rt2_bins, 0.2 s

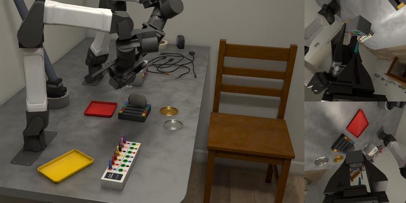R 276 -112 166, -15 64 -75, -79 38 48, 40. L 339 -73 234, -19 -80 -57, 88 12 -45, 2. Camera 594 -1229 656, -16 89 -43, 98 18 2

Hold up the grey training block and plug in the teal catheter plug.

0 128 128 128 128 129 128 154 128 128 128 128 128 128 255
